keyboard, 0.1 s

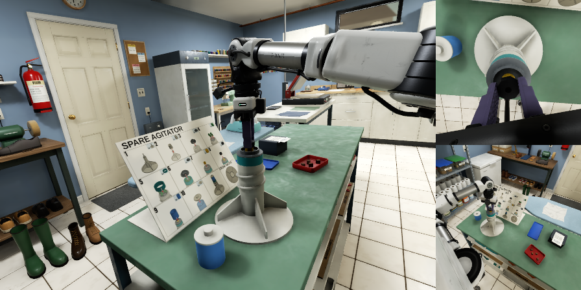R 70 165 560, -1 100 0, 32 0 95, 29. Base. Camera 403, -3 29 96, 100 9 0

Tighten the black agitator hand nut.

> e13 x5
